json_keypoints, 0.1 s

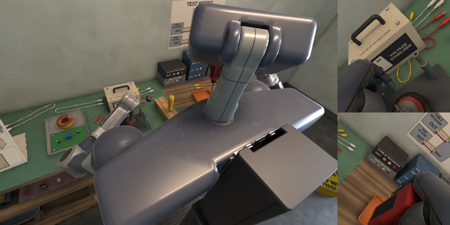R 396 -373 321, 0 0 -100, 100 0 0, 36, tips 15 13 124, 20 64 127, 4 64 126, -13 56 122, -28 56 109. L 511 73 76, 0 1 -100, -100 5 0, 31, tips 11 -15 124, 15 -79 125, 6 -44 74, -10 -40 66, -22 -39 59. Base. Camera -118 230 789, 57 -38 -73, -48 -87 8
{"right": {"points": [396.7, -373.3, 440.8, 368.2, -373.5, 320.9, 424.0, -373.4, 320.7], "thumb": [15.5, 13.1, 124.2], "index": [20.2, 64.0, 126.6], "middle": [3.8, 63.8, 126.4], "ring": [-12.9, 56.1, 121.7], "little": [-27.7, 56.4, 109.3]}, "left": {"points": [511.0, 72.8, 196.0, 485.9, 74.8, 75.9, 536.9, 72.1, 76.1], "thumb": [11.1, -15.2, 124.2], "index": [14.6, -78.6, 125.3], "middle": [6.3, -43.8, 73.9], "ring": [-9.9, -39.9, 65.8], "little": [-21.6, -38.9, 59.5]}, "base": [0.0, 0.0, 0.000]}

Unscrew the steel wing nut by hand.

{"right": {"points": [396.7, -373.8, 441.6, 375.7, -373.9, 321.7, 416.6, -373.8, 321.5], "thumb": [18.8, 49.1, 115.1], "index": [19.8, 40.8, 118.1], "middle": [4.5, 50.8, 121.4], "ring": [-12.9, 56.4, 121.7]}, "left": {"points": [514.1, 66.7, 196.0, 489.3, 68.4, 75.9, 540.0, 65.7, 76.1], "thumb": [16.3, -15.3, 124.2], "index": [14.6, -78.6, 125.4], "middle": [6.4, -43.7, 74.2], "ring": [-10.2, -40.0, 66.2], "little": [-21.3, -38.9, 59.6]}}
